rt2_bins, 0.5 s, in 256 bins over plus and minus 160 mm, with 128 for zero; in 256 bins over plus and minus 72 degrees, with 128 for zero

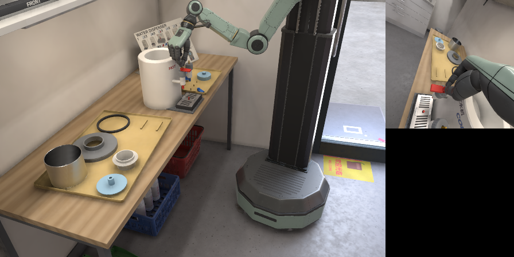R 390 -466 1053, 2 2 -100, 97 -23 1, 0, tips 20 50 147, 23 64 148, 8 54 78, -13 51 69. Base. Camera 1676 371 1683, -71 -44 -55, -50 86 -4

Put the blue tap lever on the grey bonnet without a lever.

0 91 126 153 125 129 125 230 128 119 129 127 136 129 128 128 135 128 126 134 128 128 128
